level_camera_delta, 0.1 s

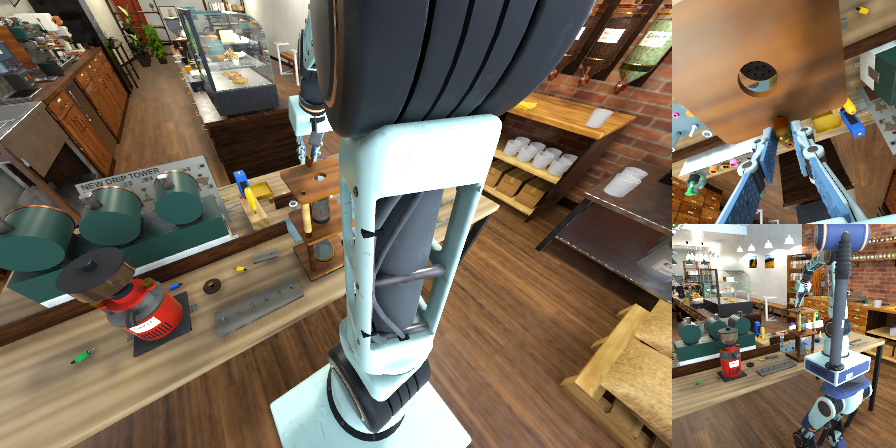R -80 316 596, -18 89 43, -92 0 -38, 22. Base. Head -32 45. Camera 723, 0 71 71, 100 0 0

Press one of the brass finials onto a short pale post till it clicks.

R500505500500500500490 B500500500
